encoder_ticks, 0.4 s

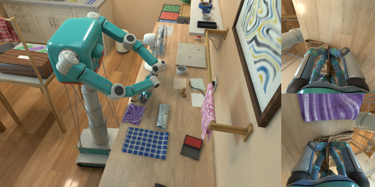R joints 51 12 -49 54 68 -95 -84, 433 -82 938, -38 14 -91, -52 79 34, 7, tips 0 -10 121, 10 0 122, 0 10 121, -9 0 121. L joints 73 0 -97 25 115 -81 -108, 453 46 940, -40 -4 -91, 71 62 -34, 7, tips 0 11 121, 8 0 121, 0 -9 121, -10 0 122. Torso joints 648. Base. Camera 507 -1156 2011, -6 72 -69, 100 7 -1
2630,2185,1485,2667,2819,972,1087,7,0,-10,121,10,0,122,0,10,121,-9,0,121,2881,2053,942,2330,3361,1121,815,7,0,11,121,8,0,121,0,-9,121,-10,0,122,648,0,0,2048

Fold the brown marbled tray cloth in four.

2623,2195,1481,2699,2803,985,1103,25,0,-20,123,19,0,123,0,20,123,-20,0,123,2888,2094,939,2416,3349,1165,854,24,0,20,123,20,0,123,0,-20,123,-20,0,123,648,0,0,2048
